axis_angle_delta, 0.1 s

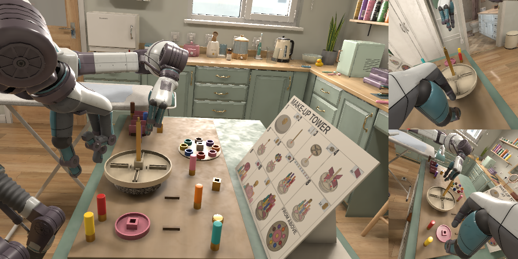R 621 -306 1062, 0 0 -100, 22 97 0, 20, tips 21 30 153, 22 86 155, 9 54 93. L 583 106 960, -24 -13 -96, -38 92 -3, 8, tips 22 -37 153, 23 -78 155, 9 -54 93. Camera 907 -739 1343, -19 90 -39, 97 23 7

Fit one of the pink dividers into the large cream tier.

right position: 0.0 0.0 0.0; rotation: -0.96 0.27 0.01 0.1; gripper: 1.9; thumb: -0.1 0.0 0.0; index: 0.0 0.0 0.0; middle: 0.0 0.0 0.0
left position: -2.8 5.3 0.1; rotation: 0.30 -0.95 0.09 5.1; gripper: 0.7; thumb: 0.0 -0.1 0.0; index: 0.0 0.0 0.0; middle: 0.0 -0.1 0.0
